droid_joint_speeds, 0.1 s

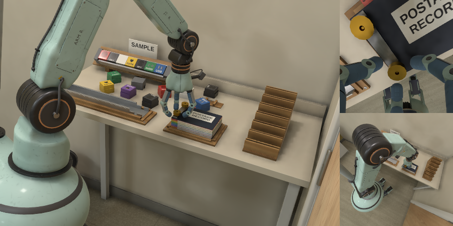R joints 9 11 115 3 43 123, 398 -63 71, 1 0 -100, -69 -73 -1, 43, tips 0 -29 147, 26 14 146, -24 15 147. Torso joints 190. Base. Camera -449 -803 698, 64 59 -49, 70 -71 7

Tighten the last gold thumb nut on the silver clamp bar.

[0.00, -0.03, -0.02, 0.00, 0.05, 0.00, 0.69, 0.000, -0.011, 0.000, 0.006, 0.011, 0.000, -0.011, -0.009, 0.003, 0.000, 0.000, 0.000, 0.00]
